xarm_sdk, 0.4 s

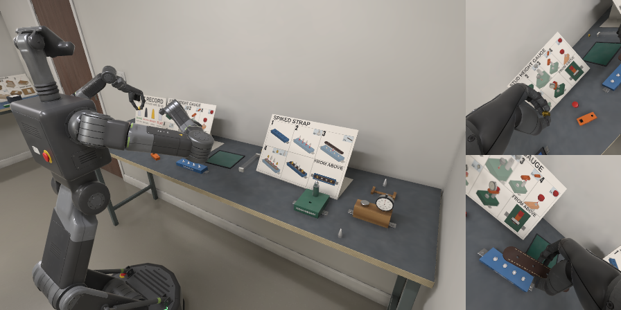R 495 -124 172, -1 0 -100, 100 7 -1, 28, tips 15 23 125, 24 65 126, 6 67 125, -10 43 56, -22 41 51. L 480 251 303, 0 0 -100, -97 25 0, 7, tips 15 -35 124, 23 -57 125, 6 -57 125, -10 -43 56, -22 -42 50. Base. Camera -351 -1036 699, 70 55 -45, 59 -81 -7
right.set_servo_cartesian([495.5, -124.4, 172.0, -179.6, -0.1, 93.9])
right.set_gripper_position(248)
right.move_thumb(15.0, 23.2, 124.5)
right.move_index(23.9, 65.4, 125.6)
right.move_middle(6.3, 66.9, 124.8)
right.move_ring(-10.0, 43.0, 55.7)
right.move_little(-21.8, 41.4, 50.9)
left.set_servo_cartesian([479.5, 251.1, 303.5, -179.9, 0.0, -104.5])
left.set_gripper_position(59)
left.move_thumb(14.9, -35.4, 123.9)
left.move_index(23.1, -56.9, 125.0)
left.move_middle(6.0, -57.2, 124.9)
left.move_ring(-10.1, -43.3, 55.5)
left.move_little(-22.3, -42.1, 50.5)
base.move(0.0, 0.0, 0.0)

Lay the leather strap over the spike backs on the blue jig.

right.set_servo_cartesian([500.6, -82.7, 86.0, -179.8, -0.2, 88.1])
right.set_gripper_position(117)
right.move_thumb(17.0, 33.2, 122.5)
right.move_index(23.0, 59.0, 123.9)
right.move_middle(6.3, 64.9, 124.8)
right.move_ring(-10.2, 43.3, 55.4)
right.move_little(-21.2, 40.6, 51.8)
left.set_servo_cartesian([479.7, 251.5, 303.3, -180.0, 0.0, -104.5])
left.set_gripper_position(0)
left.move_thumb(15.6, -43.7, 121.3)
left.move_index(22.1, -52.0, 123.2)
left.move_middle(6.4, -53.4, 123.3)
left.move_ring(-10.3, -42.7, 55.9)
left.move_little(-22.0, -42.1, 50.4)
